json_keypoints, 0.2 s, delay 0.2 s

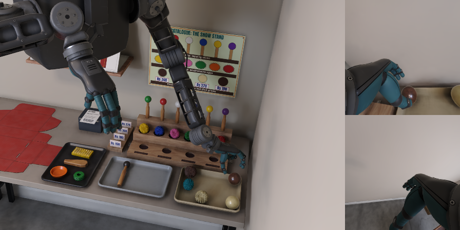R 422 -201 668, 0 0 -100, 100 0 0, 96, tips 15 -12 123, 21 106 124, 4 106 125, -13 107 122. L 346 502 94, 29 13 -95, -40 -88 -24, 63, tips 15 -8 125, 23 -85 125, 6 -86 125, -10 -40 66. Base. Camera 1091 -641 1170, -60 60 -53, 68 73 7
{"right": {"points": [421.9, -200.6, 787.7, 363.8, -200.5, 667.7, 479.8, -200.5, 667.6], "thumb": [14.9, -12.0, 123.1], "index": [21.1, 105.7, 124.2], "middle": [3.9, 106.3, 125.3], "ring": [-12.5, 106.7, 121.6]}, "left": {"points": [311.8, 487.1, 208.4, 329.5, 465.9, 84.5, 363.0, 539.0, 104.4], "thumb": [14.9, -7.7, 124.6], "index": [23.3, -85.5, 125.0], "middle": [5.8, -85.6, 125.2], "ring": [-9.9, -40.3, 65.9]}, "base": [0.0, 0.0, 0.000]}

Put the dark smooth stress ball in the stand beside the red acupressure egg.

{"left": {"points": [316.1, 495.3, 170.2, 333.7, 473.8, 46.2, 367.4, 547.4, 66.3], "thumb": [15.1, -7.3, 124.6], "index": [23.4, -85.7, 125.0], "middle": [5.8, -85.8, 125.2], "ring": [-9.9, -40.4, 66.4]}, "base": [-0.2, -0.1, 0.000]}
